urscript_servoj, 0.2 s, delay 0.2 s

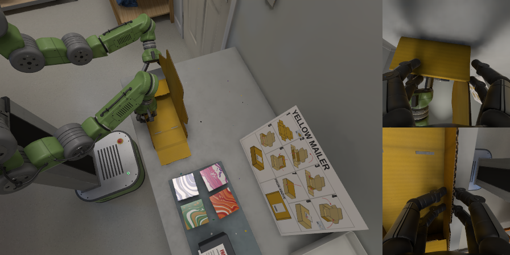R joints -22 -20 71 52 68 -151 -96, 406 -46 40, -20 1 -98, -98 -4 20, 0, tips 19 -5 145, 18 8 147, -18 6 147, -18 -7 147. L joints 13 2 52 38 102 -136 -131, 516 105 67, -9 -78 -61, 99 -2 -13, 95, tips 19 55 147, 18 -56 146, -18 -55 146, -18 55 147. Torso joints 698. Base. Camera 447 -481 885, 16 34 -93, 93 -36 3
servoj([-0.3778, -0.3434, 1.2467, 0.9040, 1.1785, -2.6293, -1.6839]) # right
rq_move(255) # right
set_thumb([0.019, -0.005, 0.145]) # right
set_index([0.018, 0.008, 0.147]) # right
set_middle([-0.018, 0.006, 0.147]) # right
set_ring([-0.018, -0.007, 0.147]) # right
servoj([0.2227, 0.0380, 0.9091, 0.6599, 1.7769, -2.3674, -2.2805]) # left
rq_move(63) # left
set_thumb([0.019, 0.055, 0.147]) # left
set_index([0.018, -0.056, 0.146]) # left
set_middle([-0.018, -0.055, 0.146]) # left
set_ring([-0.018, 0.055, 0.147]) # left
set_torso([0.698])
set_base([0.000, 0.000, 0.0000])

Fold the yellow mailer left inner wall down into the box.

servoj([-0.3789, -0.3441, 1.2358, 0.9110, 1.1726, -2.6221, -1.6894]) # right
rq_move(250) # right
set_thumb([0.019, -0.007, 0.144]) # right
set_index([0.018, 0.010, 0.147]) # right
set_middle([-0.018, 0.008, 0.146]) # right
set_ring([-0.018, -0.009, 0.146]) # right
servoj([0.2179, 0.0073, 0.9036, 0.7022, 1.7459, -2.3372, -2.3142]) # left
rq_move(70) # left
set_index([0.018, -0.052, 0.147]) # left
set_middle([-0.018, -0.054, 0.147]) # left
set_ring([-0.018, 0.053, 0.147]) # left
set_base([0.000, 0.000, -0.0004])
